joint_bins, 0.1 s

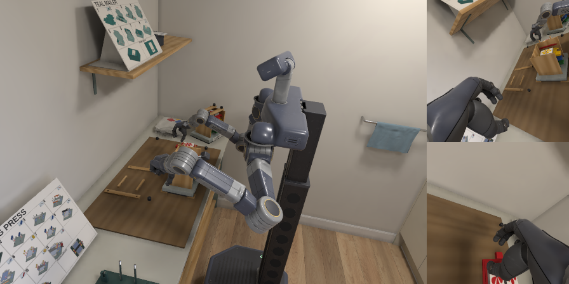R joints 51 31 -54 100 2 -77 35, 554 -315 139, 16 -4 -99, 88 -44 16, 40, tips 15 19 124, 23 74 126, 6 75 126, -10 41 66, -21 39 60. L joints 96 81 -62 95 120 -81 -43, 403 380 355, 18 -18 -97, -68 68 -26, 38, tips 16 -20 125, 24 -73 125, 6 -73 125, -10 -40 66, -21 -39 59. Torso joints 619. Base. Camera 104 1258 1024, 13 -87 -48, -98 -20 9

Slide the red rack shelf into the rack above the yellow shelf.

119 133 133 116 117 120 148 107 128 128 128 128 128 128 128 128 128 128 128 128 128 128 128 128 128 128 128 128 128 128 102 128 128 128 128 128 128 128 128 128 128 128 128 128 128 128 128 128 128 128
